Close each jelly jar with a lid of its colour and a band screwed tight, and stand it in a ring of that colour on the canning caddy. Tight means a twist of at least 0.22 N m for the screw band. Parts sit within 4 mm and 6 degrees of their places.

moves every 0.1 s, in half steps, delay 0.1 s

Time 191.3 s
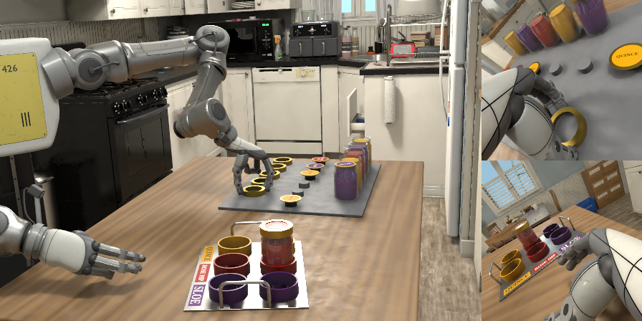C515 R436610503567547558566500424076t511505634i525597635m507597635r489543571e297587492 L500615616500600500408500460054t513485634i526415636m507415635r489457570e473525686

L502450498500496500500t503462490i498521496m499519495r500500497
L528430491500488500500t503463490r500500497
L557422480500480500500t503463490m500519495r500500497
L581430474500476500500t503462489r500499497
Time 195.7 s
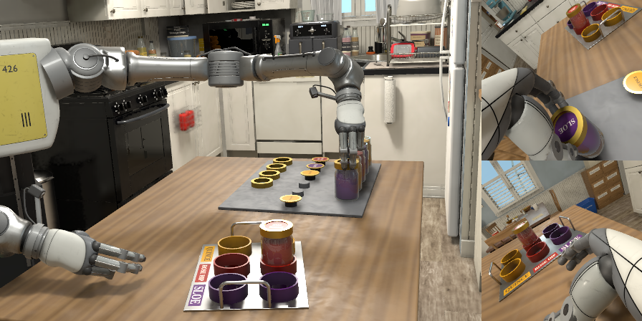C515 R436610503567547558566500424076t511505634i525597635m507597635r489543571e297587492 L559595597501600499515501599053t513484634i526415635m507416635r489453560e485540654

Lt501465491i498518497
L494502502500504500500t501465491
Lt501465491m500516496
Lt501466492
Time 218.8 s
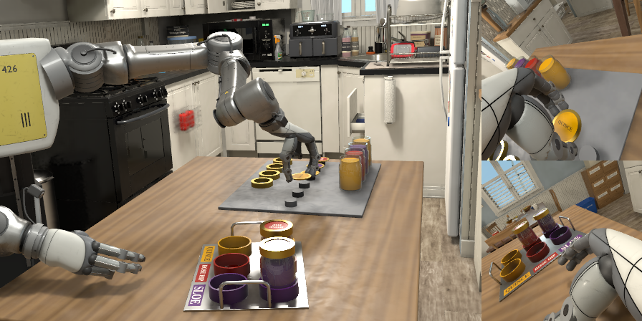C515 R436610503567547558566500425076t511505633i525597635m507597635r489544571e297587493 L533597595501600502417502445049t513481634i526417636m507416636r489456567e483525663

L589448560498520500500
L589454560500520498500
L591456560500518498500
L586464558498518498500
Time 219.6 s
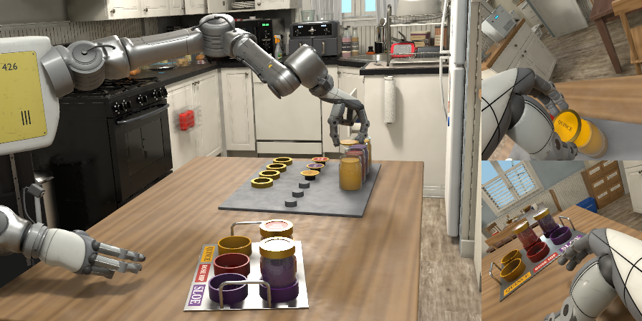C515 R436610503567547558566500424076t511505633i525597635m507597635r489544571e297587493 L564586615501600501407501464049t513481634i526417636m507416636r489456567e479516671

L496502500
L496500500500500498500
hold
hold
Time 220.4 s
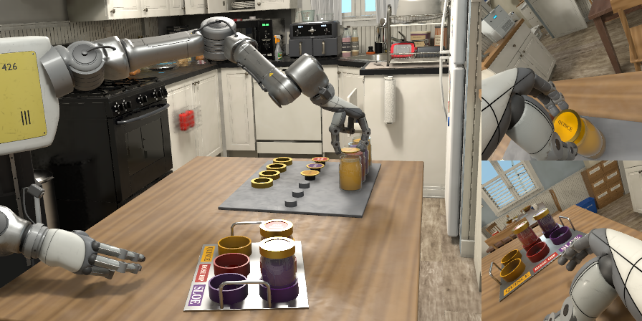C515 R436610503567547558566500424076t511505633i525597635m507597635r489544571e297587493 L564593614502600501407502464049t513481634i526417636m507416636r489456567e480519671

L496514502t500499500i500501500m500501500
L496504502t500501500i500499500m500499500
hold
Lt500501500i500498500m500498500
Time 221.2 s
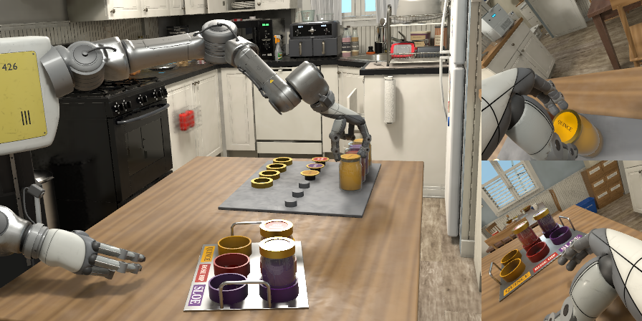C515 R436610503567547558566500424076t511505633i525597635m507597635r489544571e297587493 L564595614502600501407502464057t513485634i526413636m507412636r489456567e480521670

hold
L496492502r500501503
L496474502
L490456502t500502500i500498500m500498500
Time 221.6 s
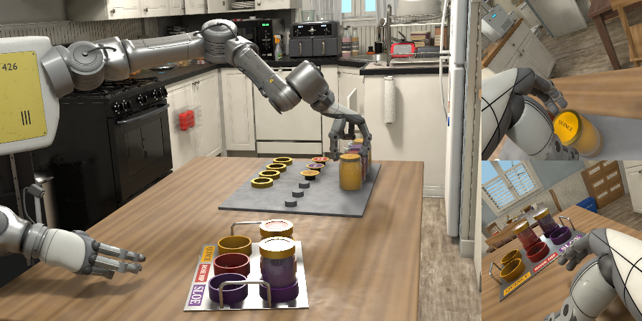C515 R436610503567547558566500425076t511505633i525597635m507597635r489544571e297587493 L564593615502600501407502464062t512488634i526410636m507410636r489457571e480519671

L459454512t499504500i500496500m500496500r500500501
L425464527500498500500
L400486536500498502500
L392508539
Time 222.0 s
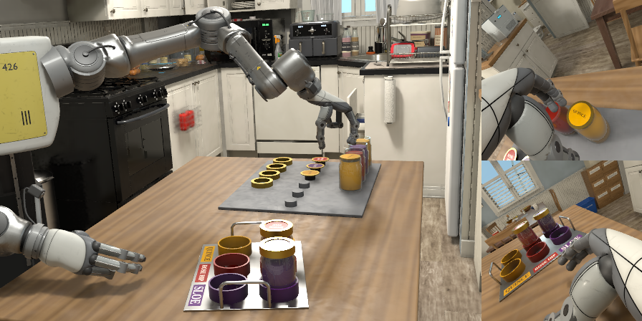C515 R436610503567547558566500425076t511505633i525597635m507597635r489544571e297587493 L550586619502600500407502463070t512492635i526407636m507406636r489457571e474508679

L390522539500498504500
L390528537
L392532537500498504500
L392534537
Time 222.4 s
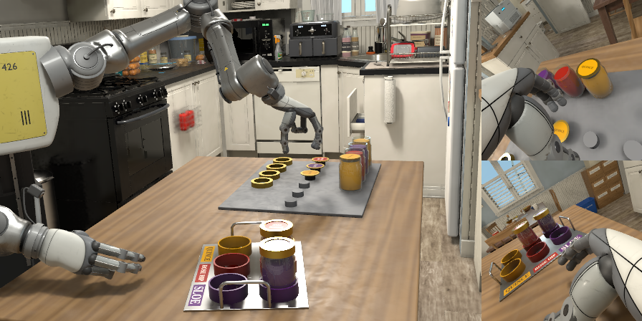C515 R436610503567547558566500425076t511505633i525597635m507597635r489544571e297587493 L527592627502600500407502462070t512492635i526406636m507406636r489457571e466495685

L394536537500498502500
L400536536500496504500
L427536525
L455532514
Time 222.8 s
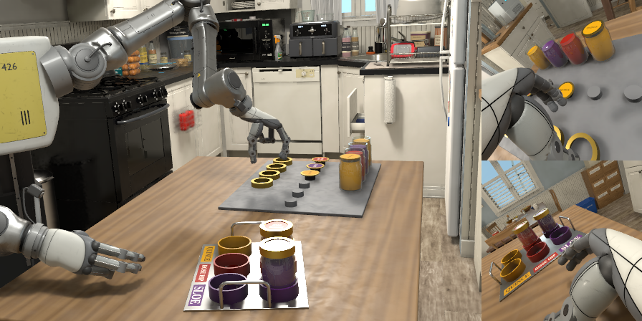C515 R436610503567547558566500425076t511505633i525597635m507597635r489544571e297587493 L508600633501600500408501461070t512492635i526406636m507406636r489457571e462490686

L478522507
L492512504
hold
hold
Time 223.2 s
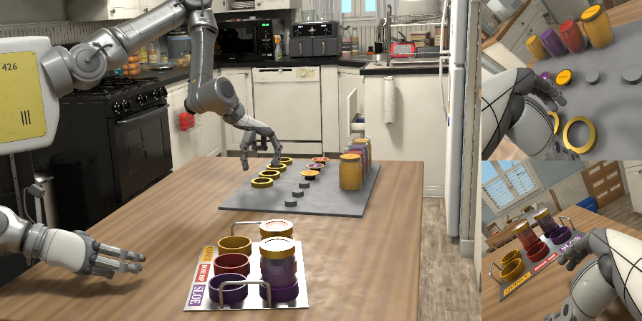C515 R436610503567547558566500425076t511505633i525597635m507597635r489544571e297587493 L506604634500600500408500461070t512492635i526406636m507406636r489457571e463492686

hold
L496520500
L498544500
L500550500
L500542500t500501500m500502500
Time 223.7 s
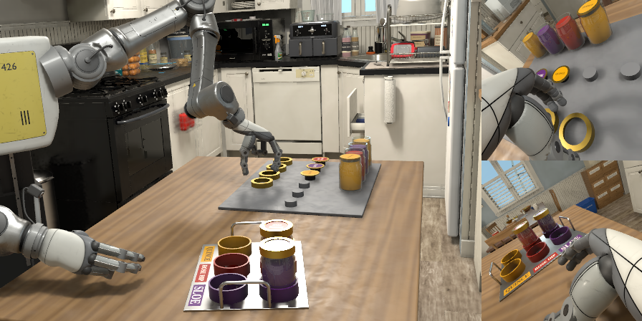C515 R436610503567547558566500424076t511505633i525597635m507597635r489544571e297587493 L506610634499600500408500461070t512492635i526406636m507406636r489457571e467498685

L496524500t500498500i500504500m500505500
L496508502t501494500i500507500m500509500
Lt501491500i500510500m500511500
L496498500t501491500i500510500m500505500
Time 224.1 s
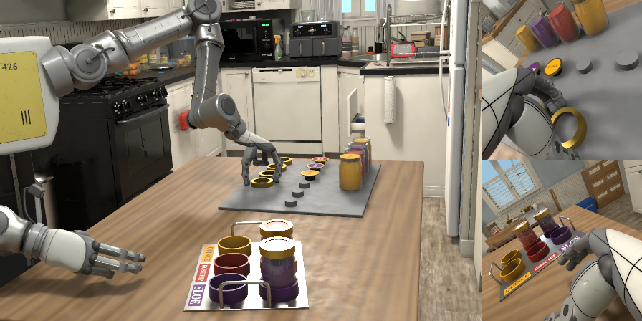C515 R436610503567547558566500424076t511505633i525597635m507597635r489544571e297587493 L506615634500600500408500461061t512489635i526411636m507413636r489457571e468501685

Lt501497500i500505500m500501500
Lt500496499i499503499m500504499
L498494502t501481497i499509498m499511497r500499497
L498474502t503467493i498516497m499518495r500500497
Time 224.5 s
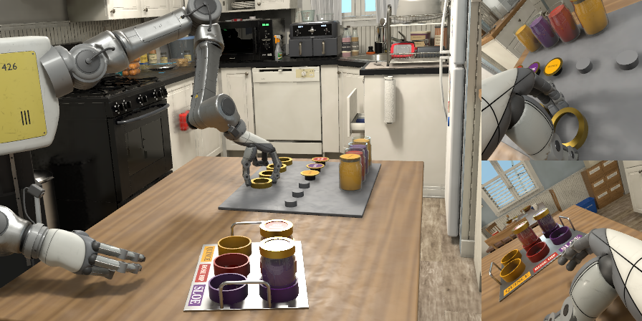C515 R436610503567547558566500424076t511505633i525597635m507597635r489544571e297587493 L506615634500600500408500461056t512488634i526416636m507416636r489457571e468501685

L502452498500494500500t503462491i498518496m499518494r500500497
L528432491500478498500t503461490i498520496m500520494r500500497
L559422481500464498500t503462490r500500497
L583430472500456500500t503462490r500500497
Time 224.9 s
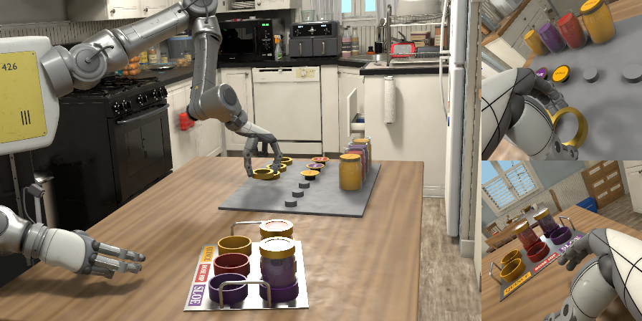C515 R436610503567547558566500424076t511505633i525597635m507597635r489544571e297587493 L510604632500600500413500451053t513485634i526417635m507417635r489456567e466497685

L598442466500454500500t503462490i498520496m499520494r500499497
L604450465500454500500t503463491r500499497
L606454465500454500500t503465492i498519497m499519495r500499497e553578442
L604458465502454498500t502466492i498518497m500518495r500499497e553578424
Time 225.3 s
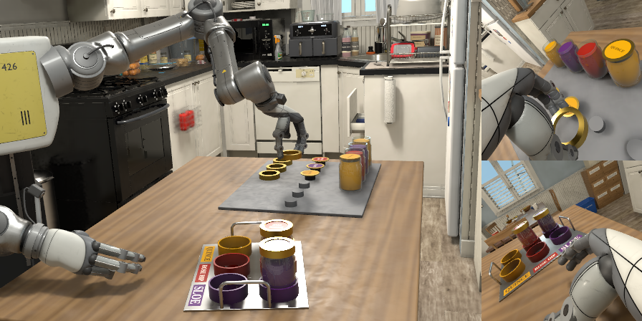C515 R436610503567547558566500424076t511505633i525597635m507597635r489544571e297587493 L532592626499600499434499425052t513486634i526417635m507418635r489455563e475509678

L606458463502454498500t502468493i498517497m500517495
L606464463502456498500t502471494i498516497m499516496r500499498
L600472466502458498500t501473495i498515497m499515496r500499499
L571488475502466496500t501474495i498514497m499514496
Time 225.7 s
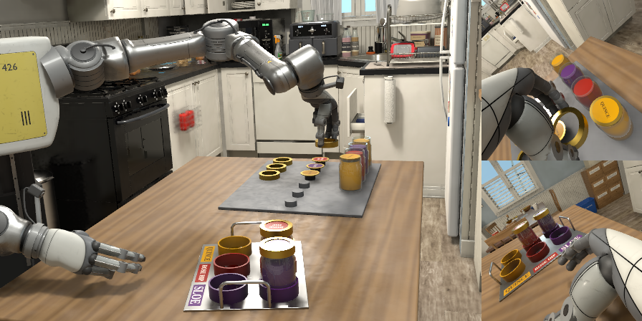C515 R436610503567547558565500424076t511505633i525597635m507597635r489544571e297587493 L555584618498600499463498407053t513486634i526417636m507418635r489454561e485525655

L541502486502478496500t501474495
L516506497502490496500t502472495m500515496
L502506502t502466493i498517497m500517495
L498502502t503462491i498519496m500519494
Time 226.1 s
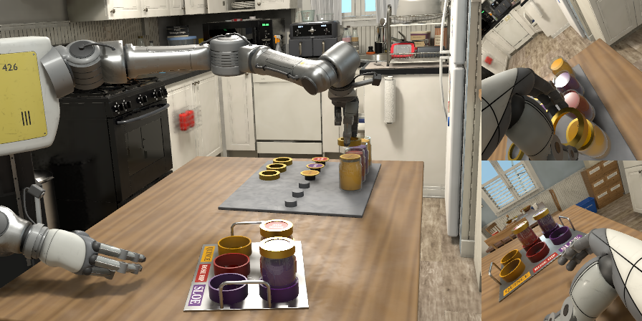C515 R436610503567547558566500424076t511505633i525597635m507597635r489544571e297587493 L564584615499600500477499403053t513486634i526417635m507418635r489454560e487529645

Lt503461490
L498498500500500498500t503461490
Lt503461490
L496500502t502463491
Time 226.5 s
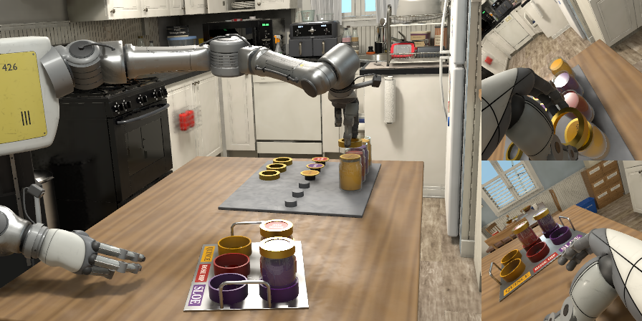C515 R436610503567547558566500424076t511505633i525597635m507597635r489544571e297587493 L564585615500600500476500403053t513486634i526417635m507418635r489454560e487529645

L496514504t502464492i498518497m499518495
L496530504t502466493i498517497m499517495
L496532504t502468493i498516497m499516495
L498524502t502470494i498515497m499516496
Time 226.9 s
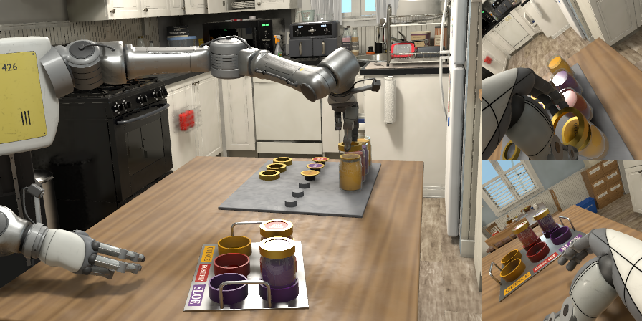C515 R436610503567547558566500424076t511505633i525597635m507597635r489544571e297587493 L564590615500600500476500403053t513486634i526417635m507418635r489454560e487532645

L496518500t501471495m500515496
L496512500500504500500t501471495i498514498
L496506502500524500500t501471495
L498502502500550498500t501470494
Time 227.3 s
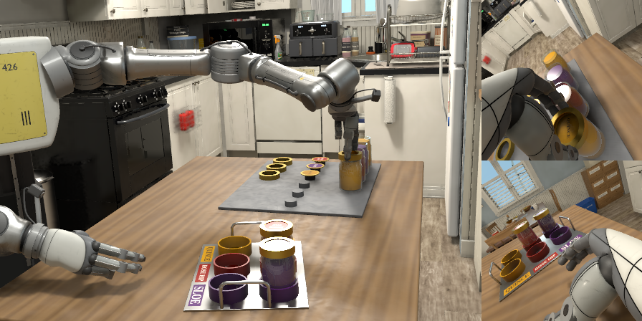C515 R436610503567547558566500425076t511505633i525597635m507597635r489544571e297587493 L564594615500600500473500404053t512487634i526418635m507418635r489454560e486533647

L498504502498574500500t502467493i498515497m499516495
L500504502498590500500t502464492i498517497m499517495e482460579
L500504502500598500500t503462491i498518496m499518494
L498504500500600500500t503460490i498518496
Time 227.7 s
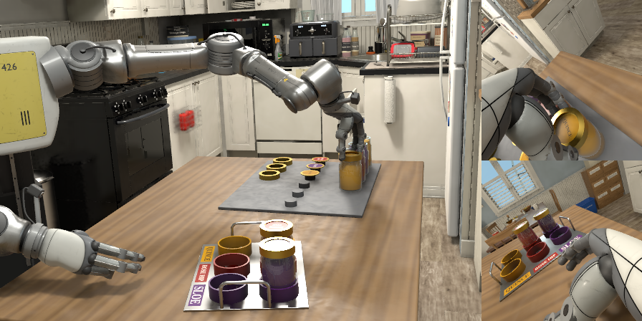C515 R436610503567547558566500425076t511505633i525597635m507597635r489544571e297586493 L564594615500600500425500434053t512487634i526418635m507418635r489454560e483524664

L498504498498600500500t503460490m500518494
L498504500498600500500t502461490
L498504500498600500500t502462491m500518495
L498504500498596500500t502464492m499517495
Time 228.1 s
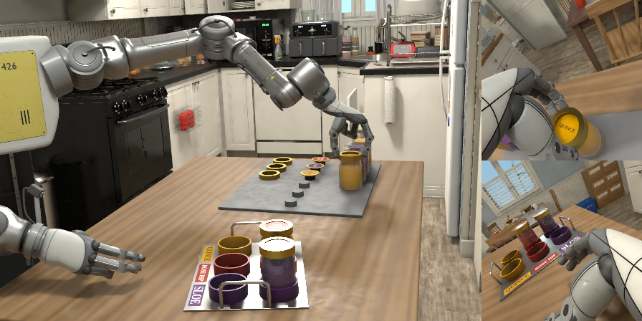C515 R436610503567547558566500425076t511505633i525597635m507597635r489544571e297586493 L565594615500600501400500501053t513486634i526418635m507418635r489454560e477515676

L498504500498582500500t502465492i499517496
L498504500498564500500t501467493i499516497m499516496
L498502500498536500500t501468493i499515497m500515496
Lt501469494
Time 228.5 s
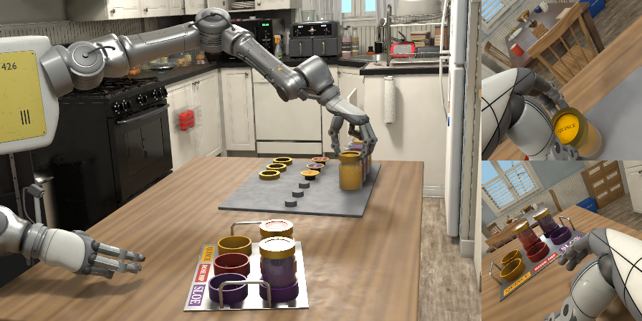C515 R436610503567547558566500424076t511505633i525597635m507597635r489544571e297586493 L565594615500600500415500553053t512487634i526418635m506419635r489454560e476513677

L498502500500502500500t501469494i498514498
Lt501469494
Lt501469494
L498498500t501469494
L498478502t501469494
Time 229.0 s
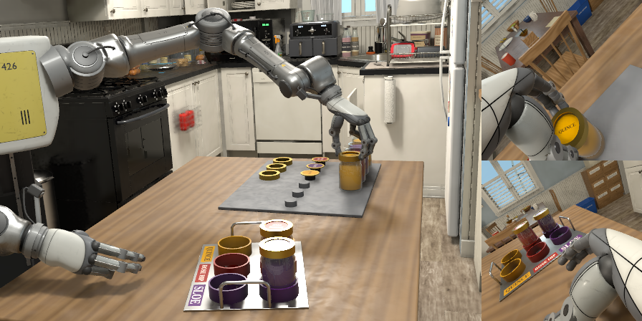C515 R436610503567547558566500425076t511505633i525597635m507597635r489544571e297586493 L565594614500600500417500555053t512487634i526418635m507418635r489454560e476513677

L494454500t501468494i498515497
L478442493t501468494
L457448486500498500500t501469494
L427466471500496500500t501469494
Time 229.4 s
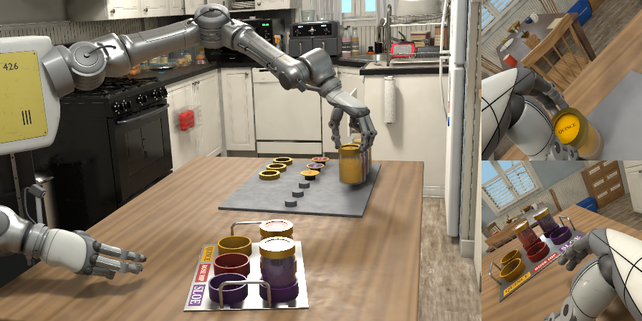C515 R436610503567547558566500425076t511505633i525597635m507597635r489544571e297586493 L562587613500600500417500555053t512487634i526418635m507418635r489454560e473506680

L402484456500496500500t501468494
L388496445t501468494
L388500441500496502500t501468493
L391500437t501468493
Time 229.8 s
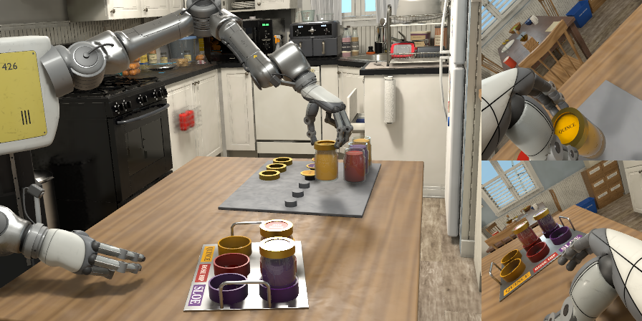C515 R436610503567547558566500425076t511505633i525597635m507597635r489544571e297586493 L542584603501600500415500553053t512487634i526418635m507418635r489454560e469500683

L391500435498496502500t501467493
L393500431t501466493i498516497m500516495
L395502429500498500500t501465492
L399502425500498500500t501466492
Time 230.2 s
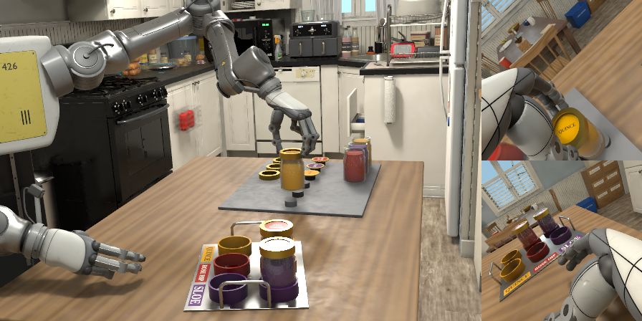C515 R436610503567547558566500425076t511505633i525597635m507597635r489544571e297586493 L517585587501600500414501550053t513486634i526418635m507418635r489454560e471503681

L401502424500496502500t501466492e538558458
L401500422t501466493e541562440
L401500420500498502500t501467493e543574430
L406502418500498500500t501467493e542584412
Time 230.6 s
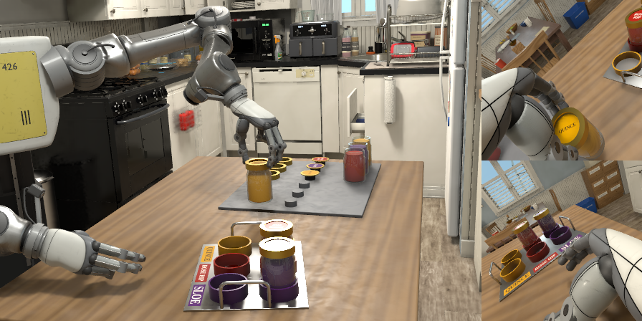C515 R436610503567547558566500424076t511505633i525597635m507597635r489544571e297587493 L499586572500600500412500548053t513486634i526418636m507418635r489454560e480517670

L408504418500496500500t501468494e537584396
L410504414t501469494i498515497m499515496e531582381
L412502410500498500500t501470494e522576375
L414504410500496500500t501470494e510568364
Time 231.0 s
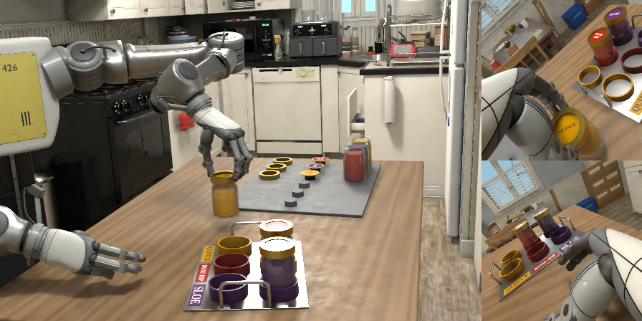C515 R436610503567547558566500424076t511505633i525597635m507597635r489544571e297586493 L477587550500600499411500546053t512487634i526418635m507418635r489454560e487534646

L414506408t501469494e498560360
L418504406500498500500t501468494i499515497e486548359
R500498504 L422506404500498500500t501468493e476540363
R511498515 L428508405500496500500t501468493e468532370
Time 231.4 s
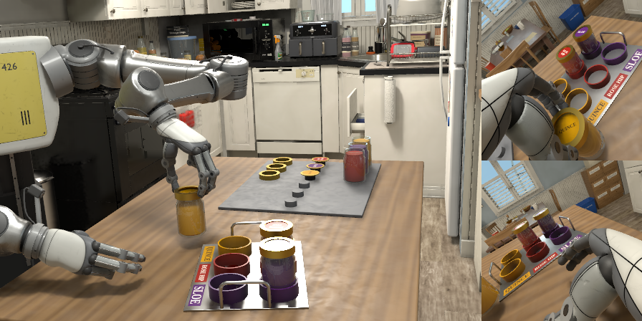C515 R436610503567547558566500424076t511505633i525597635m507597635r489544571e297587493 L462589532500600500410500544053t513486634i526418635m507418636r489454560e484545616

R527498527 L436510411t501468493e467504384
R538498538 L457518440t501468493e475492423
R544498540 L479524471t501468493m500516495
R542496540 L494518494498500502500t501468493
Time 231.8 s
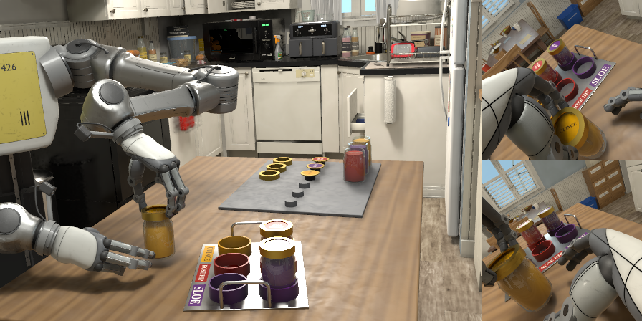C515 R443610509567547558566500425076t511505633i525597635m507597635r489544571e305590497 L451593516501600501409500542053t513486634i526417636m507418636r489454560e479546599

R535496534t501504500i500497500m500498500 L498510502t500469494
R519498519t501507500i500493500m500495500 Lt500469494
R506498508t502510500i500490500m500491500 Lt501469494
Rt502511500i500489500m500489500 Lt501469494
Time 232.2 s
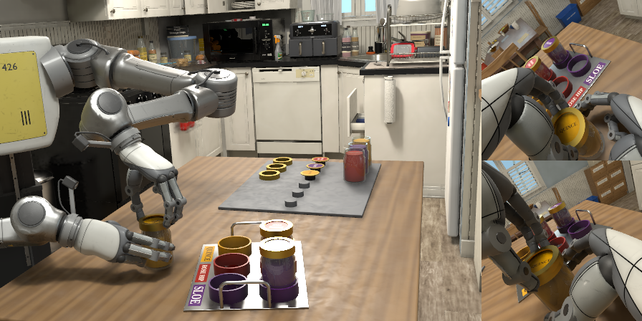C515 R449610515567547558566500425067t512510633i525592635m507594635r489544571e311592500 L451596515500600500409500542053t513486634i527418635m508418636r489454560e479547599

Rt502511500i500489500m500489500 Lt501470494
R498498502t500500501i501500500m500501500 Lt501469494m499515496
Rt501515499i500494500m500495499r500500499 Lt501469494
Rt502532493i499486498m500488497r500500497 Lt501469494
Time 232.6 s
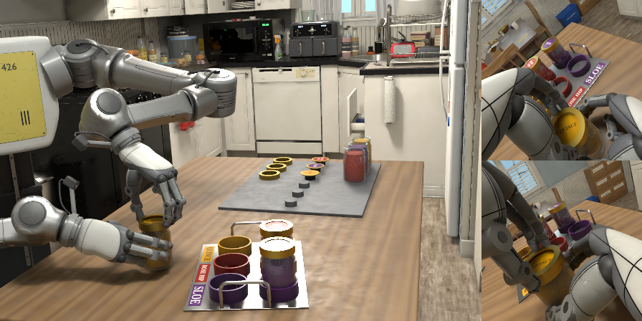C515 R449610515567547558566500424057t513514634i526587635m507587635r489544571e311592500 L451596515500600500409500542053t513486634i527418635m508418636r489454560e479547599

Rt504542487i498479496m499481494 Lt501469494
Rt504540488i498479496m499481495r500500497 L498498500500512500500t500484498i499508499m500508498
Rt504542487i498475495m499478494r500500497 L498498500500538500500t500501500i500501500m500501500
Rt504542487r500500497 L498498500500564500500i500499500m500499500
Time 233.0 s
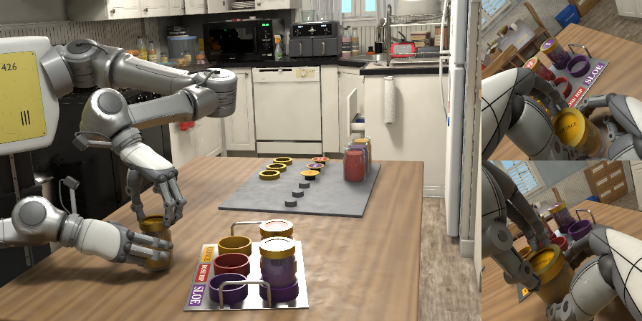C515 R449610514567547558566500424052t513518634i526586635m506587635r489544568e311592500 L451596515500600500413500549054t512487634i527417636m507418636r489454560e480546602

Rt504542486r500500497 L496498502500586500500e527468569
Rt504542486i498476495r500501497 L496498502500600500500
Rt504543486r500501497 L496498500498604502500t501491500i499505500m499505499r500503511
Rt504542486r500501497 L496498500498604502500t501482499i498510499m499510498r500502508
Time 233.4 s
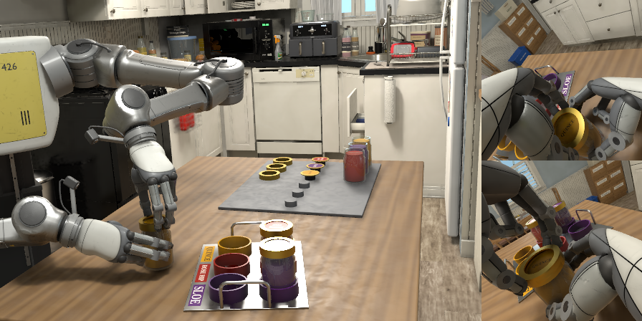C515 R449610515567547558565500424052t513517634i526586635m507586635r489544564e311592500 L451596515501600501460499592057t512489634i527416636m507416636r489454560e485539617

Rt504542486 L496498500498602502500t502472496i498514498m499514496r500501504
Rt504542486r500501498 L496498500500598502500t502471495m500514496r500500497e504426498
Rt504542486 L498496500500590502500t502475496i499512498m500512497r500500497
Rt504542486r500502499 L498496500498584502500t501479497i499510498m500510497r500499497
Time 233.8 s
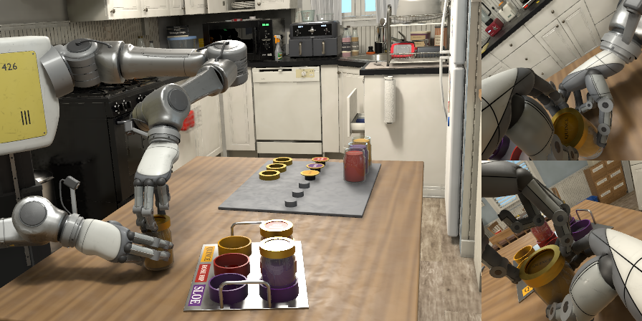C515 R449610515567547558565500424052t513518634i526586635m507586635r489545561e311592500 L450596515501600501533499594053t512487634i526418636m506418635r489456566e486526619

Rt504542486 L496498500498584500500t500482498i499508499m500508498r500499497
Rt504542487 L496496500500588500500t500486499i498506499m500507499e490526446
Rt504542487 L494496502502594502500t500488499m500506499r500499497
Rt504542487 L492496502502598502500t500489499i499505499
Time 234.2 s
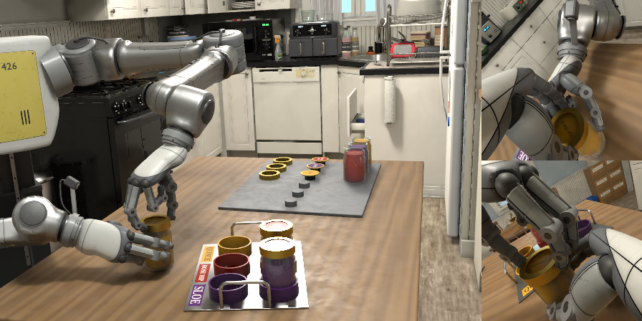C515 R449610515567547558565501424052t513518634i526586635m507587635r489547560e311592500 L450596515501600500583499556054t512487634i526417636m507417636r489455562e484528609

Rt504542486 L492496502500590500500t500495500i500503500m500503499r500499500
Rt504542486 L492496502500576500500t500499500i501500500m500500499r500501502e471514425
Rt504542486i497476495 L494496502502548500500t500501500
Rt504542486 Li500499500m500499500
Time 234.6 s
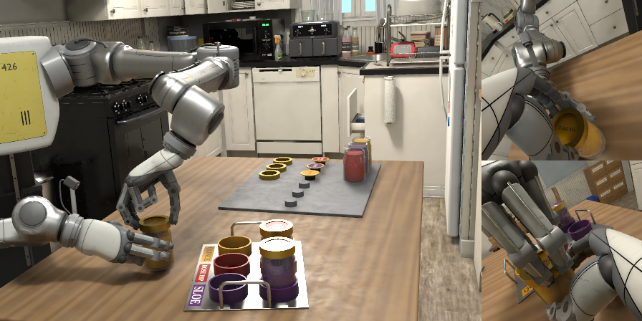C515 R449610514567547558565500424052t513518634i526586635m507586635r489547560e311593500 L449596515500600499600500499056t512489634i527417636m507417635r489455562e480532596

Rt504542486 L498498502502486500500i500499500m500499500
Rt504542486 L498498504502458500500t500501500i500498500m500498500
Rt504542486 L500498504500430500500t499504500i500494500m500493500r500500501
Rt504542486 L498500504500410500500t499506500i499490500m500490500r500501504e525476571
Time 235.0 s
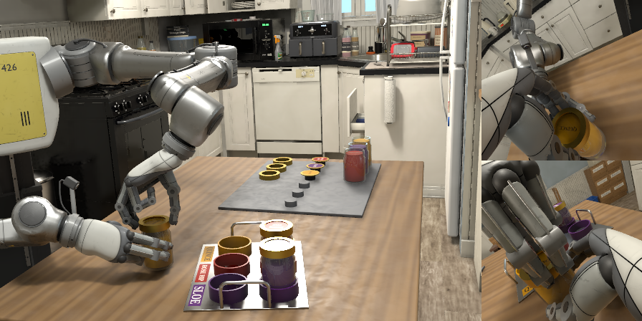C515 R449610515567547558566500425052t513518634i525586635m507586635r489547560e311593500 L449596515500600500599500517059t512490634i527415636m507415635r489455563e482531603

Rt504542486 L498500504500404500500t499504500i499492500m500492500r500501506
Rt504542486 L500498502498406500500t500501500r500501506
Rt504542486 L498498502498410500500t500498500r500500504
Rt503542486 L494498502498416500500t500497500e510518540
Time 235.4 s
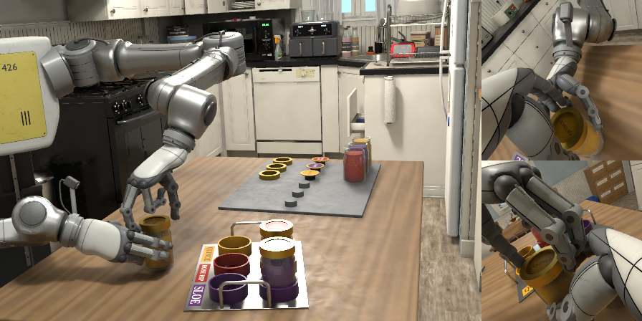C515 R449610515567547558566500424052t513518634i525586635m506586635r489547560e311593500 L450597515501600501565499576073t511494634i526406636m507406635r489457569e486523616

Rt503542486e504498500 L492498502496418502500r500500501e506570536
Rt503542486 L496500502496410500500r500500501e501588524
Rt503542486 L498502502498402500500
Rt503542486 L496500500498398500500
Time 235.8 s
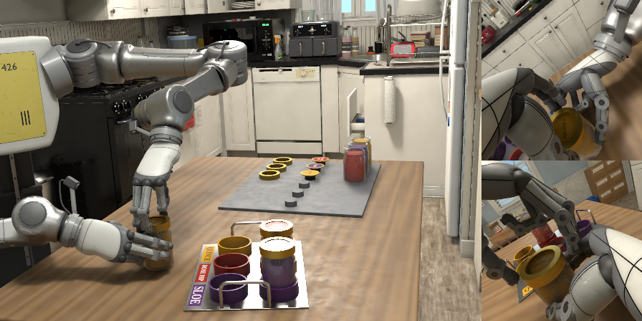C515 R449610515567547558566500424052t513518634i525586635m506586635r489547560e311593500 L450597515500600501505499600070t512492634i526406636m507406635r489456571e486538621

Rt503542486 L496498500498396498500
Rt503542486 L498498500500396498500
Rt503542486 L498500500500398498500m500501500e472526413
Rt503542486 L498500500500412496500t501496500i500503500m500505500
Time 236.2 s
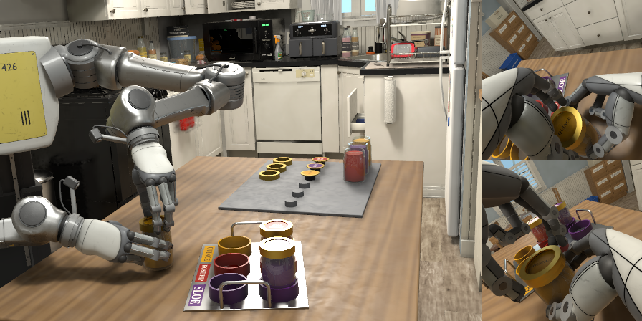C515 R449610515567547558566500424052t513518634i525586635m506586635r489547560e311593500 L450597515498600500434499575070t512492634i526406636m507406635r489456571e482547608

Rt503542486 L498498500502432496500t501493500i500507500m500508500
Rt503542486 L496498502502460498500t502491500i500510500m500505500
Rt503542486 Lt501496500i500504500m500505500
Rt503542486 Lt500501500i500504500m501500500
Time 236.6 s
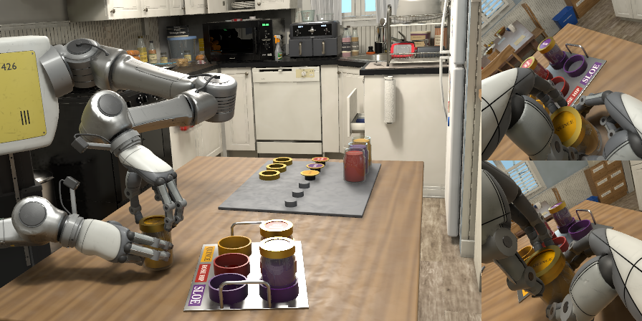C515 R449610515567547558566500425052t513517634i525586635m506586635r489547560e311593500 L450597515499600499409500542057t513486634i526413636m507412635r489456571e478551599

Rt503542486 Lt501488499i499506499m500507499r500500499
Rt503542486 L498498502t502471495i498514498m500514497r500500497
Rt503542486 Lt504457488i498521496m499521494
Rt502542486 L498498502500498500500t503460489i498519496m499519494r500500497
